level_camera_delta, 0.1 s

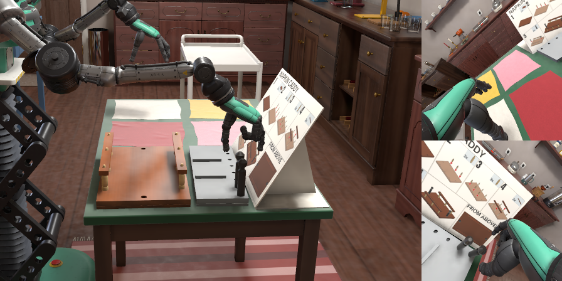R 96 492 1308, 0 100 -1, 99 0 11, 46, tips 15 5 124, 15 89 126, 6 44 74, -10 41 66, -21 39 59. L -199 414 1935, 0 100 0, -99 0 -12, 96, tips 15 12 123, 21 -106 124, 4 -106 125, -13 -107 122, -28 -104 102. Base. Camera 1406, 1 34 94, 100 -3 0

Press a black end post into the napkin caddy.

R500500500500500500483t500512500i500489500m500500500r500500500l500500499 L500500500 B500500500
